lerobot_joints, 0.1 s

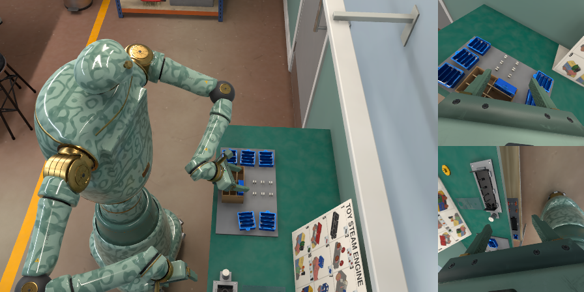R joints 20 75 -25 123 96 -82 -51, 405 -341 961, 27 21 -94, -88 -34 -33, 85. L joints 79 12 -106 102 82 -137 0, 485 88 933, 64 42 -65, 55 -83 1, 81. Torso joints 370. Base. Camera 641 -751 2234, -17 59 -79, 96 29 1
{"right_j1.pos": 20.1, "right_j2.pos": 75.2, "right_j3.pos": -25.1, "right_j4.pos": 122.8, "right_j5.pos": 96.2, "right_j6.pos": -82.0, "right_j7.pos": -50.6, "right_grip.pos": 77, "left_j1.pos": 78.5, "left_j2.pos": 11.9, "left_j3.pos": -106.0, "left_j4.pos": 102.1, "left_j5.pos": 81.8, "left_j6.pos": -136.6, "left_j7.pos": -0.3, "left_grip.pos": 74, "t1.pos": 369.6, "forward.pos": 0.0, "left.pos": 0.0, "turn_left.pos": 0.0}

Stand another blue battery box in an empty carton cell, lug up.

{"right_j1.pos": 20.1, "right_j2.pos": 75.2, "right_j3.pos": -25.1, "right_j4.pos": 122.8, "right_j5.pos": 96.2, "right_j6.pos": -82.0, "right_j7.pos": -50.6, "right_grip.pos": 77, "left_j1.pos": 78.5, "left_j2.pos": 11.8, "left_j3.pos": -95.0, "left_j4.pos": 89.2, "left_j5.pos": 92.1, "left_j6.pos": -127.3, "left_j7.pos": -7.1, "left_grip.pos": 78, "t1.pos": 369.6, "forward.pos": 0.2, "left.pos": -0.1, "turn_left.pos": 0.0}
